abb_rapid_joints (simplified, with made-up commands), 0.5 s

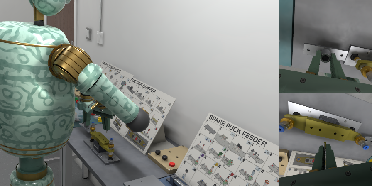R joints 49 23 -77 119 77 -120 107, 348 -41 123, 23 7 -97, -32 95 0, 5. L joints 76 39 -109 110 87 -80 -89, 371 163 70, 1 0 -100, -18 -98 0, 23. Torso joints 408. Base. Camera -519 -1181 741, 65 70 -30, 75 -66 7
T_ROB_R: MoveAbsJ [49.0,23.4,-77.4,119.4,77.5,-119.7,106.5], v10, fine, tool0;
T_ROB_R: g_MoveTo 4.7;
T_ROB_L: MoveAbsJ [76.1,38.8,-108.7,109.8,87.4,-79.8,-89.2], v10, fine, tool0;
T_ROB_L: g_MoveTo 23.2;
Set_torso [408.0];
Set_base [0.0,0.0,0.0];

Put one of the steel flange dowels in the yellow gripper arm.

T_ROB_R: MoveAbsJ [47.7,18.4,-80.2,117.1,75.0,-120.5,109.0], v80, fine, tool0;
T_ROB_R: g_MoveTo 0.0;
T_ROB_L: g_MoveTo 13.3;
